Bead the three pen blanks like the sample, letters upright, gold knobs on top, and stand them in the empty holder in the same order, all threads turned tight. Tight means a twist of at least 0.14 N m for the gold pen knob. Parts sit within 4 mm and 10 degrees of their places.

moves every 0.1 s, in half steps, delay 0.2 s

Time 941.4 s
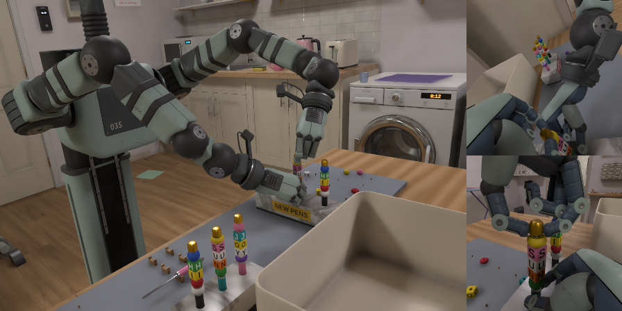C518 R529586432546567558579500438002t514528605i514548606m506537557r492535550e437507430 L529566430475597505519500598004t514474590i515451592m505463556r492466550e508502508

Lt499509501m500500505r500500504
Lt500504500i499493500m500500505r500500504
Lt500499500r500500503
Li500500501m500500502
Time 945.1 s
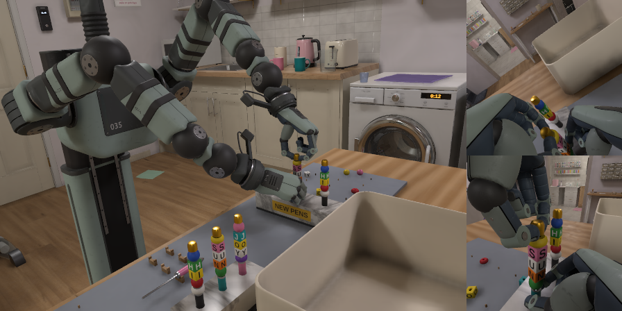C518 R529586432546567558579500438002t513528605i513548606m506537556r492535549e437507430 L529566430484597480422500563001t515472590i515453591m505464559r492466553e488480507

L496496497500590500500r500500498
L496498495498590501500
L495498498498582501500i502509495m500500498r500500498
L495498498500566500500
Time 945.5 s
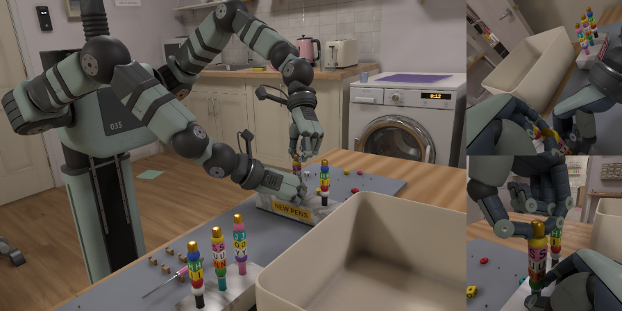C518 R529586432546567558579500438002t513528605i514548605m506537557r492535550e437507430 L529566430475597494477500597001t515472590i515453592m505464555r492466551e500488512

L494500501500544500500t500495498i501505498m500500499
L494498501500520500500t499500500i499500500m500500501r500500501
Lt500501500
Lt500501500i500499500
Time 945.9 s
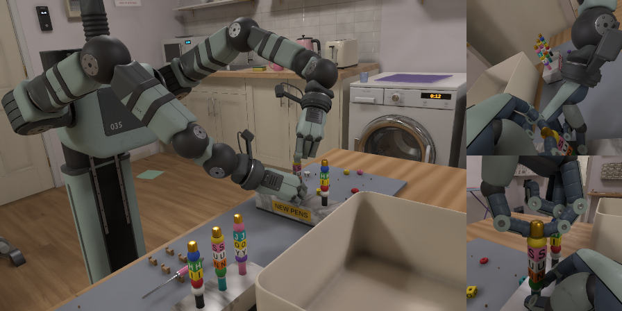C518 R529586432546567558579500438002t513528605i514548605m506537557r492535550e437507430 L529567430475597505519500598001t515472590i516453592m505464554r492466549e507501508

Li500499499
Lt500501499i500499499
Lt500505501i499495499m500500501
Lt499509500i498490500m500500504r500500503
Lt499509501i499490500m500500505r500500504
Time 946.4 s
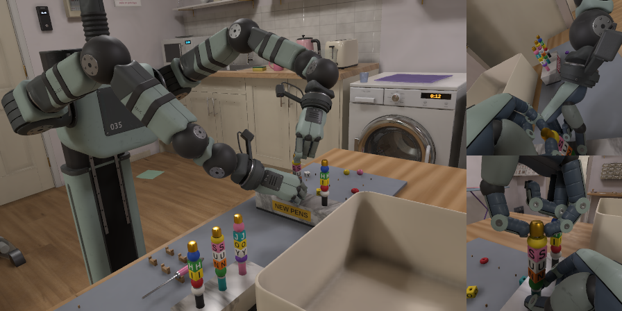C518 R529586432546567558579500438002t513528605i514548605m506537557r492535550e437507430 L529566430475597505519500598005t515474590i515450592m505464555r492466550e508502508

Lt499504499m500500505r500500504
Lt500500499m500500504r500500503
hold
Lt500499500
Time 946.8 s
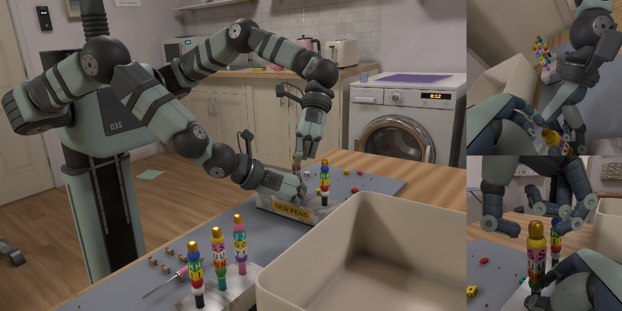C518 R529586432546567558579500438002t513528605i514548605m506537557r492535550e437507430 L529566430475597505519500598018t514483591i514440591m505464560r492466554e508502508

hold
L498496501500488500500
L498494501500466500500
L496494502500438500500
L495494504500412500500
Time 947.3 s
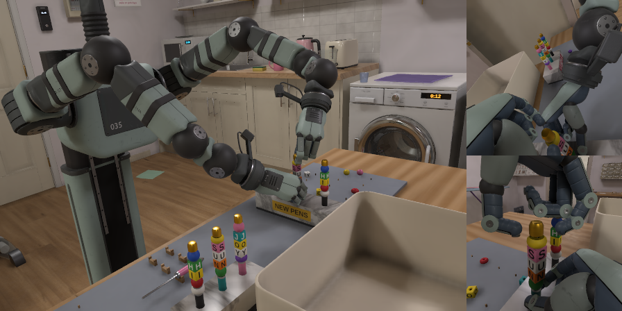C518 R529587432546567558579500438002t513528605i514548605m506537557r492535550e437507430 L529566430474597503513500599017t514482590i514440591m505464562r492467555e507501509

L498496505501396497500
L498498505501392497500
L497498504501392497500
L497498504501390497500
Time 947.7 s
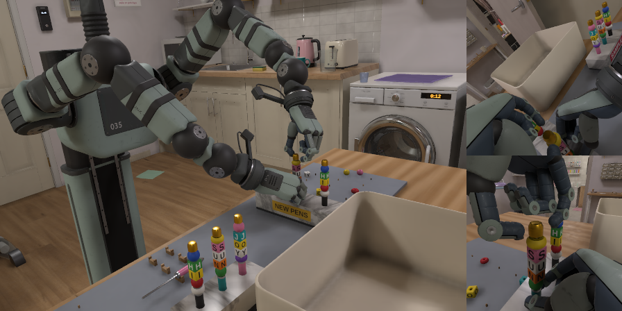C518 R529586432546567558579500438002t513528605i514548605m506537557r492535550e437507430 L529566430477597487449500586017t514482590i514440591m505464562r492467555e498486512

L497498504501390497500
L496500502501390497500
L496502500499402498500t500497500i500503500
L493506499500422500500i500502499
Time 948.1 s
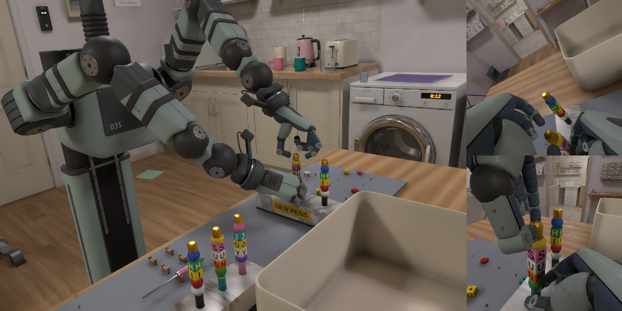C518 R529586432546567558579500438002t513528605i514548605m506537557r492535550e437507430 L530565431494597475403500524017t514482590i514440591m505464562r492467555e482479503

L493504499500450500500t500499500i500501500
Rt500507498 L496502500500478500500i500501500
Rt500506498i501496499 Lt501497499i501504499m500500499r500500499
Lt501500500i500501500m500499500r500499500
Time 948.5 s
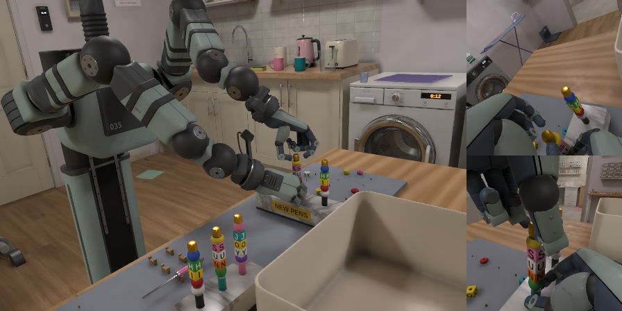C518 R529586432546567558579500438002t513528605i514548605m506537557r492535550e437507430 L530566431507596474403500475014t514479590i514442591m505464562r492467555e473485491

Lt500499500i500501500
L496500500m500500501r500500501
L493498499t500498500i500502500
Lt501495498i501505498m500500498r500500498
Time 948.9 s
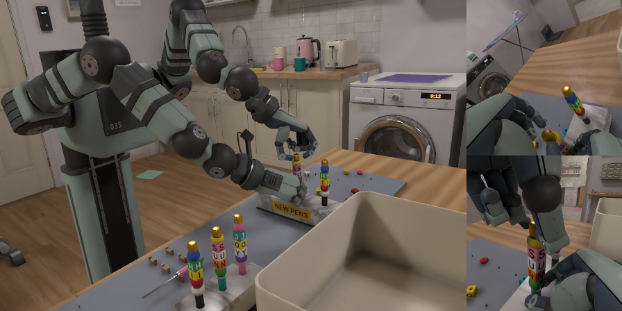C518 R529586432546567558579500438002t513528605i514549606m506537557r492535550e437507430 L530566431507596475403500475013t514479590i514443591m505463562r492466555e473486490

Lt500498500i500502500m500499500r500501500
Lt500496501i500504501m500500501r500500501
Lt500498501m500500501r500500501
Lt500497501i500504501
Li501505500
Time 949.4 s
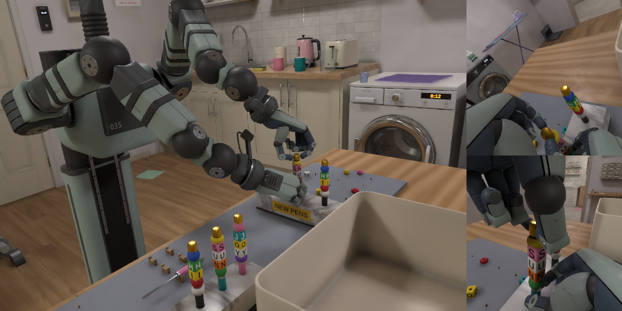C518 R529586432546567558579500438002t513528605i514549606m506537557r492535550e437507430 L529566431506597475403500475008t514475590i515446591m505463562r492467555e473486490

Lt500497500i501505500
Lt500501499i500501499
Lt500498498i500503498m500500499r500500499
Lt501495496i501506495m500500497r500500497
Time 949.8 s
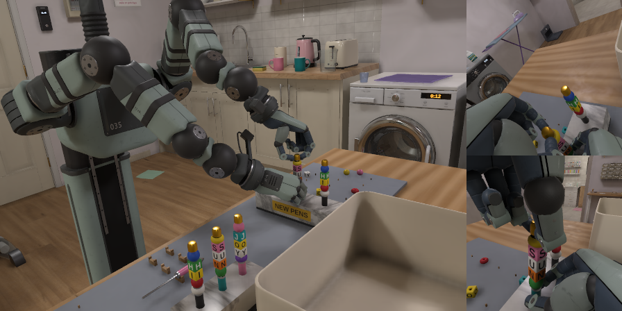C518 R529586432546567558579500438002t513528605i514549606m506537557r492535550e437507430 L529566431507597475403500475003t515473591i515450592m505463562r492466556e473486490

Lt501492496i502508496
Lm500500497
Lt501492497i501508496m500500497r500500498
Li501509496r500500498
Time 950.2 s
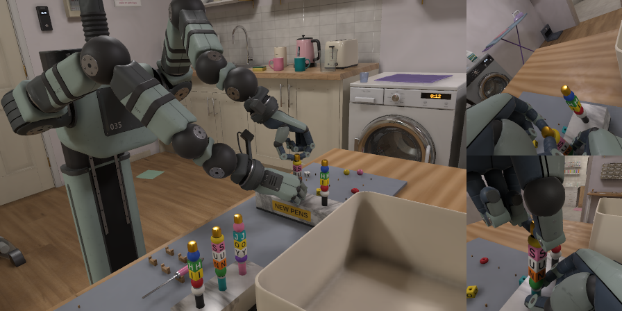C518 R529586432546567558579500438002t513528605i514549606m506537557r492535550e437507430 L529567431506597475403500475002t515472589i515452591m505463560r492466553e473486490

L498496501500510500500t501492497m500500497r500500498
L498496501500530500500t501491496i502509495r500500498
L500496500500554500500i502510495m500500498r500500498
L500496500500576500500m500500498r500499498
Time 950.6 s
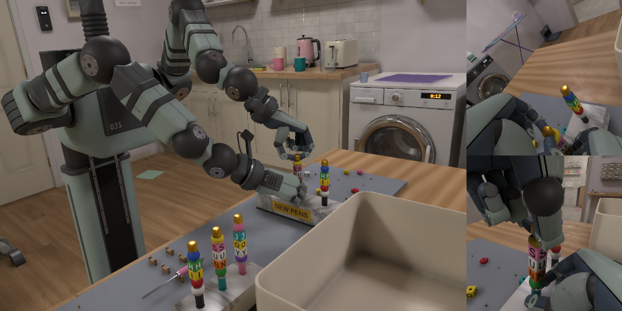C518 R529586432546567558579500438002t514528605i514549606m506537557r492535550e437507430 L529566431506597475403500477001t515472590i515452592m505463557r492466551e473485491

L499496498500586500500
L499498498498588501500
L498498496498590501500i501510494m500499499r500499498
L496498497500590500500
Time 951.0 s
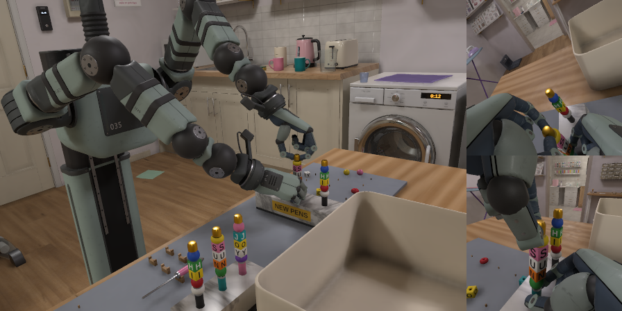C518 R529586432546567558579500438002t513528605i514548606m506537557r492535550e437507430 L529566431493597476404500527001t514471590i516452592m505463554r492465549e481480501

L496498495500590500500
L494498496498590501500
L494498496498590501500
L494498496500590500500
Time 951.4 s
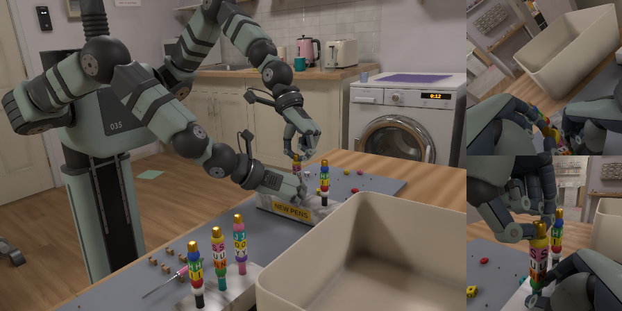C518 R529586432546567558579500438001t513528605i514548606m506537557r492535550e437507430 L529566430480597485440500580002t514472590i515452592m505462553r492464547e494483511

L494498496500582500500
Rt501506498 L494498496498568501500
Rt501507498i500495498 L493500499498544501500t501495498i501505497
Rt501506498i500496499 L493500499500520500500t499500500i500501500
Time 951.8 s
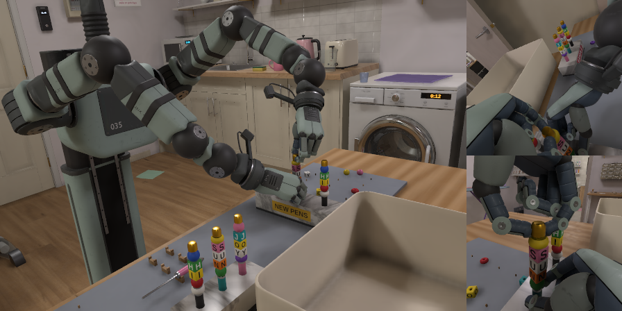C518 R529586432546567558579500438002t513528605i514548605m506537557r492535550e437507430 L529566430475597500499500600002t514472590i515452592m505462553r492464547e505495510

L493498499t500501500i500499500
hold
Lt500501500i500499500
Li500499500
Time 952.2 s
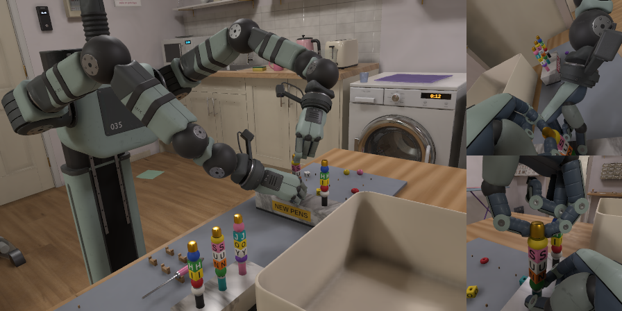C518 R529586432546567558579500438002t513528604i513548606m506537557r492535550e437507430 L529566430475597505520500598004t514473590i515452592m505462553r492464547e508502508

Lt500505501i499494499
Lt500509500i499490499m500501504r500501504
Lt500510501m500500505r500502505
Lt500504500m500500505r500502506
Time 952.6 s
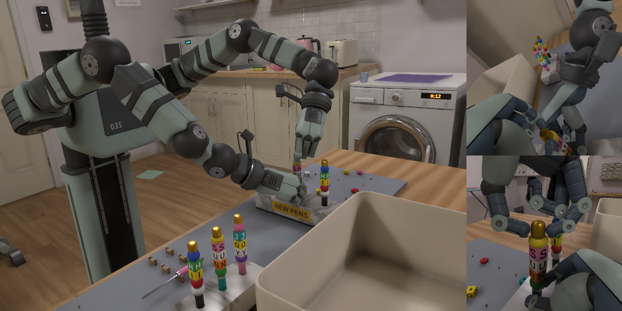C518 R529586432546567558579500438001t513528604i513548606m506537557r492535550e437507430 L529566430475597505519500598009t514476591i515448592m505462553r492464547e508502508

Lt500499500m500500505r500501505
Lm500501504
Lm500501503r500500502
Lm500500502
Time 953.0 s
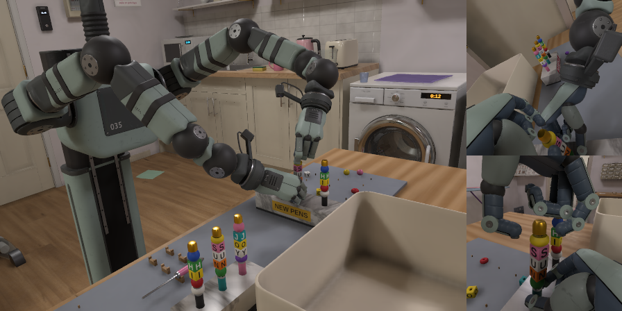C518 R529586432546567558579500438001t513528604i513548606m506537557r492535550e437507430 L529566430475597505519500598017t514482591i514440591m505463560r492467554e508502508

L496496502500488500500
L496494502500466500500
L496492502500438500500
L497494504502412499500r500500501
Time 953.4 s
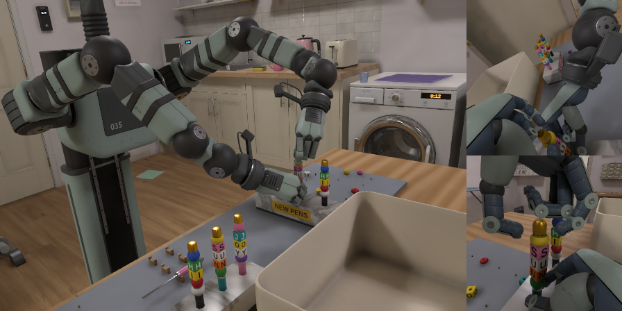C518 R529587432546567558579500438001t514528604i513548606m506537557r492535550e437507430 L529566430474597503513500599016t514481591i514440591m505463562r492467555e507501509

L498496505501396497500
L498498505501390497500e439442494
L497498504501392497500
L497498504501392497500
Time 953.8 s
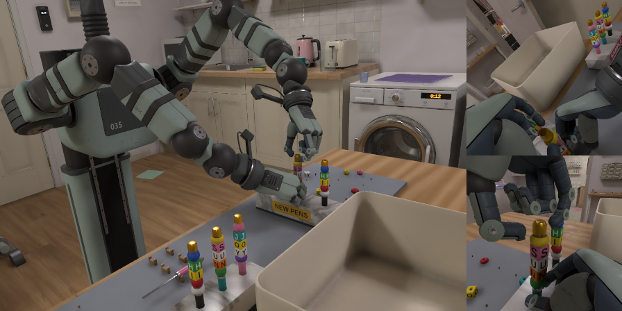C518 R529586432546567558579500438001t514529604i513548606m506537557r492535550e437507430 L529566430477597487449500586016t514480591i514440591m505463562r492467556e498485512

L496500502501392497500
L496500502501390497500
L494502501499400498500t500498500i500501500
L493504499499422498500t500497499i500503499m500500499r500500499
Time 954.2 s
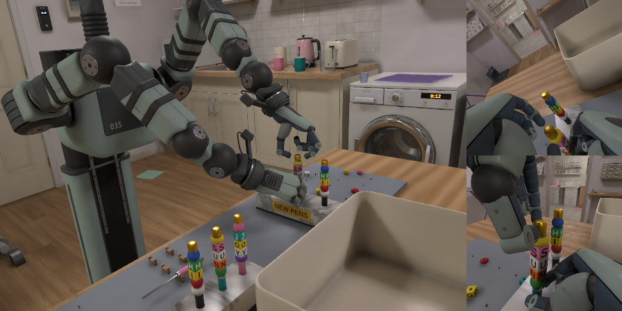C518 R529586432546567558579500438001t513529604i513548606m506537557r492535550e437507430 L530566431494597475403500524016t514481591i514440591m505463562r492467556e483479504

Rt500505499i501494498 L493506499500450500500t500499500i500501500m500501500
Rt500506499i501493498 L496502500500478500500t500499500i500501500m500501500
Rt500505499i501494498 Lt501496499i501504499m500500499r500499499e505512493
Ri501495499 Lt501500500i500500501m500499500r500500501
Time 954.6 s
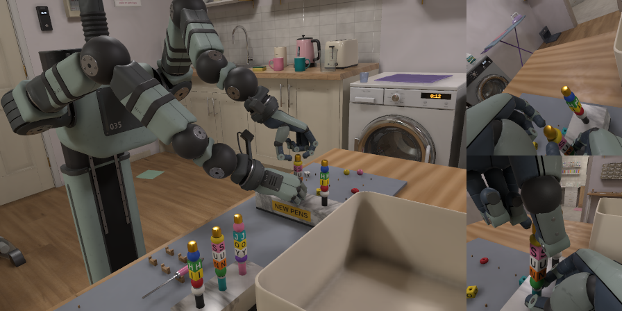C518 R529586432546567558579500438001t514528604i514548606m506537557r492535550e438507430 L529566431507596475403500475013t514479590i514442591m505464562r492467555e474485491

Lt500497499i500504499m500500499r500499500
Lt500501501i500499501m500500501r500500501
Ri500495498 L500500500
L501500497
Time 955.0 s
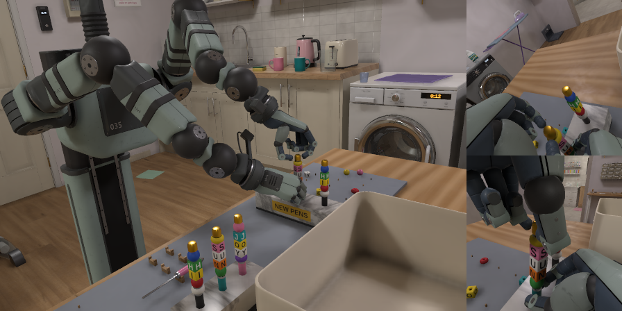C518 R529586432546567558579500438001t514528605i514548606m506537557r492535550e437507430 L529566431507596475403500474010t515477590i514444591m505463562r492466555e474486490

L501500497t500498500i500504500
Lt500495500i500505500
Li500505500
L498498501i501505500
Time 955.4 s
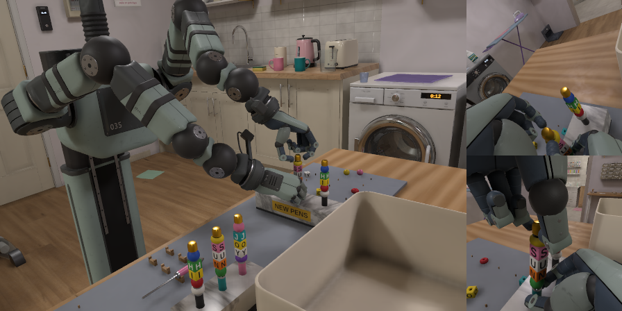C518 R529586432546567558579500438001t513528605i513548606m506537557r492535550e437507430 L530567430507596475403500474010t514477591i515445592m505464562r492466555e474487490

Ri501494498 Li501505500
Rt500506498i501493498 Lt500503500i501505500
Rt500507498i502492498m500500499r500500499 Lt500502499i500501499
Ri501493498 Lt500497498i500503498m500500499r500500499
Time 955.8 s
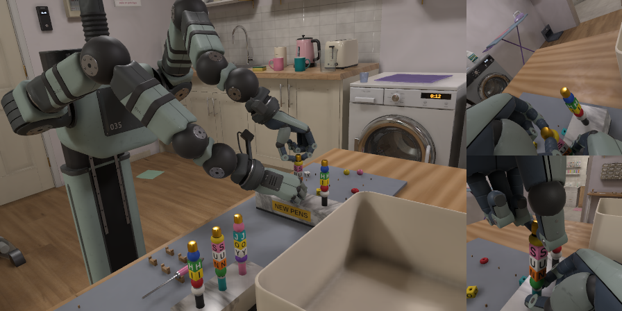C518 R529586432546567558579500438001t514528605i513548606m506537557r492535550e437507430 L530567430507596475403500475004t514473591i515451592m505464562r492466555e474487490

Rt500505499i501495499 Lt501493496i501506496m500500497r500500497
Ri500495498 Lt501491495i501508495
Rm500500501r500500501 Lm500500497
Lt501491497i502509496m500500497r500500498
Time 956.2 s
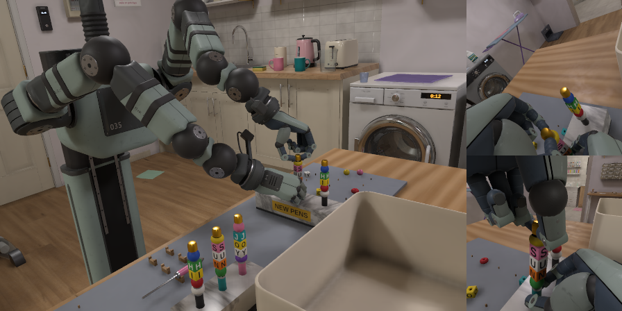C518 R529586432546567558579500438001t513528605i514548606m506537556r492535549e437507430 L530567430507596475403500475003t514473590i516453591m505463561r492466554e474487490

L498496501500512500500r500500498
L498496501500532500500m500500497r500500498
Rt499505498i501494498 L501496502500554500500i500509495r500500498
Ri501495498 L501496502501574502500
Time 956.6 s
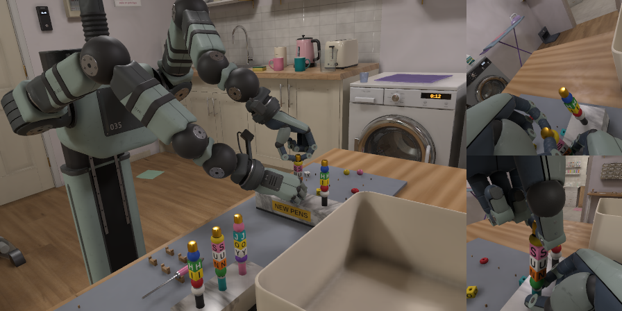C518 R529586432546567558579500438001t514529605i513548606m506537557r492535550e437507430 L530567430505597475402500481001t514472590i518453592m505463557r492466551e475486490

L500496500501584502500t502491496m500500498r500500498
Ri501494498 L499496498498588501500
L499496498498590501500
L496496497498590501500i499509494m500499498r500499499
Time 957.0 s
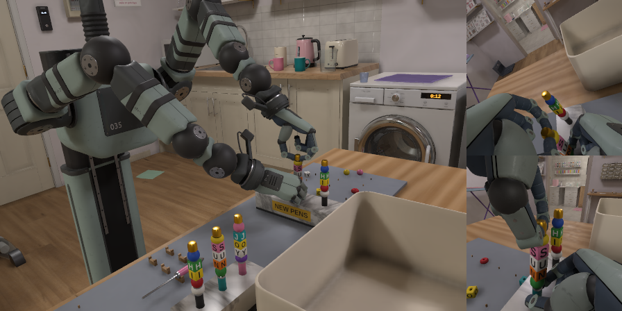C518 R529586432546567558579500438001t513529604i513548605m506537557r492535550e437507430 L530567430491597476406500534001t514472590i519453592m505463555r492466549e483481502

L496496497498590501500
L496496495498590501500
L496496495500590500500
L494498496500590500500t504491496i496509493r500499499
